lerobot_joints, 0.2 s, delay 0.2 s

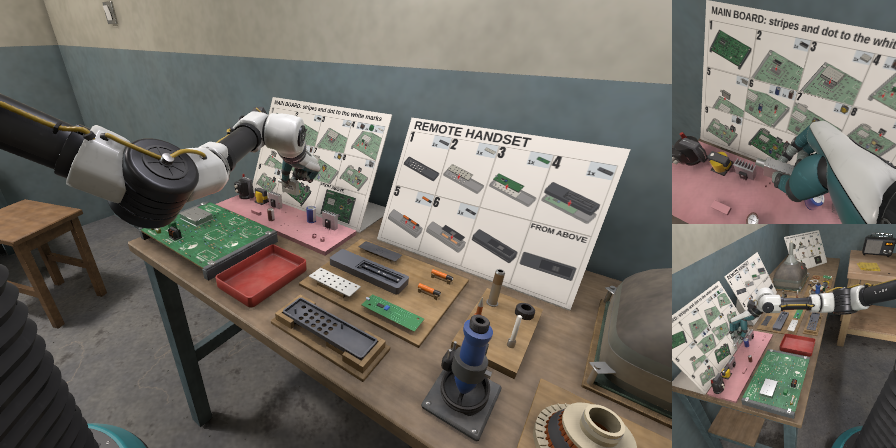R joints 18 52 75 56 -50 33, 537 -570 109, 29 38 -88, 80 -60 0, 2, tips 15 35 124, 16 58 125, 6 44 67, -10 40 59, -21 39 54. Torso joints 299. Base. Camera -355 -707 465, 88 2 -48, 2 -100 0
{"j1.pos": 18.4, "j2.pos": 51.9, "j3.pos": 74.9, "j4.pos": 56.0, "j5.pos": -49.6, "j6.pos": 32.8, "grip.pos": 2, "thumb_x.pos": 15.0, "thumb_y.pos": 34.6, "thumb_z.pos": 124.1, "index_x.pos": 15.8, "index_y.pos": 58.4, "index_z.pos": 125.1, "middle_x.pos": 6.4, "middle_y.pos": 43.9, "middle_z.pos": 67.4, "ring_x.pos": -9.6, "ring_y.pos": 40.0, "ring_z.pos": 59.5, "little_x.pos": -21.0, "little_y.pos": 39.3, "little_z.pos": 54.1, "t1.pos": 299.4, "forward.pos": 0.0, "left.pos": 0.0, "turn_left.pos": 0.0}

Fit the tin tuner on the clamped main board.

{"j1.pos": 11.8, "j2.pos": 52.7, "j3.pos": 90.9, "j4.pos": 47.0, "j5.pos": -53.2, "j6.pos": 49.3, "grip.pos": 0, "thumb_x.pos": 16.3, "thumb_y.pos": 47.1, "thumb_z.pos": 120.0, "index_x.pos": 17.6, "index_y.pos": 46.4, "index_z.pos": 120.6, "middle_x.pos": 6.4, "middle_y.pos": 44.0, "middle_z.pos": 64.0, "ring_x.pos": -9.7, "ring_y.pos": 41.0, "ring_z.pos": 57.4, "little_x.pos": -20.9, "little_y.pos": 39.8, "little_z.pos": 52.3, "t1.pos": 299.3, "forward.pos": 0.0, "left.pos": 0.0, "turn_left.pos": 0.0}
